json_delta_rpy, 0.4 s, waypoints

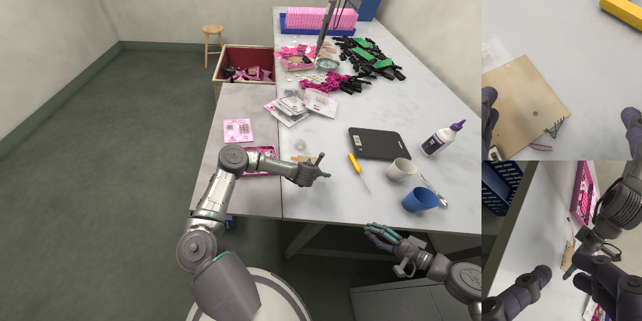R 380 -43 115, 0 91 -41, 0 41 91, 12, tips 0 -12 96, 8 12 97, -8 12 97. L 513 180 33, 79 5 -61, 7 -100 0, 79, tips 0 45 98, 8 -45 98, -8 -46 98. Camera 28 57 611, 39 47 -79, 77 -64 0

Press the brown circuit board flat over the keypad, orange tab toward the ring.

{"right": {"thumb": {"thumb_x": 0.0, "thumb_y": -0.1, "thumb_z": 0.3}, "index": {"index_x": 0.0, "index_y": 0.5, "index_z": 0.0}, "middle": {"middle_x": 0.0, "middle_y": -0.5, "middle_z": 0.0}}, "left": {"position": {"x": 7.5, "y": 26.0, "z": 4.3}, "rotation": {"roll": 1.0, "pitch": 6.8, "yaw": 20.8}, "grip": 0.77, "thumb": {"thumb_x": 0.0, "thumb_y": 0.7, "thumb_z": -1.6}, "index": {"index_x": 0.0, "index_y": 0.4, "index_z": -1.5}, "middle": {"middle_x": 0.0, "middle_y": 0.7, "middle_z": -1.5}}}
